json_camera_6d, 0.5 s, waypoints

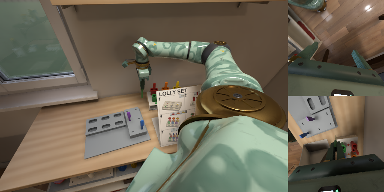R -10 -57 654, -1 73 68, -20 -67 72, 7. L -470 639 217, 0 73 68, -58 55 -60, 110. Base. Head -54 43. Camera 1415, 0 -73 -68
{"right": {"position": [-0.010, -0.057, 0.654], "rotation": [-0.980, 0.129, -0.152, -0.199, -0.669, 0.716], "gripper": 0.007}, "left": {"position": [-0.470, 0.639, 0.217], "rotation": [0.812, 0.396, -0.429, -0.584, 0.551, -0.596], "gripper": 0.110}, "base": [0.000, 0.000, 0.000], "head": [-0.946, 0.746]}

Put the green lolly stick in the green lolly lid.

{"right": {"position": [0.073, -0.089, 0.675], "rotation": [-0.993, 0.079, -0.091, -0.120, -0.677, 0.726], "gripper": 0.000}, "left": {"position": [-0.470, 0.640, 0.217], "rotation": [0.812, 0.396, -0.429, -0.584, 0.551, -0.596], "gripper": 0.110}, "base": [0.000, 0.000, 0.000], "head": [-0.945, 0.746]}
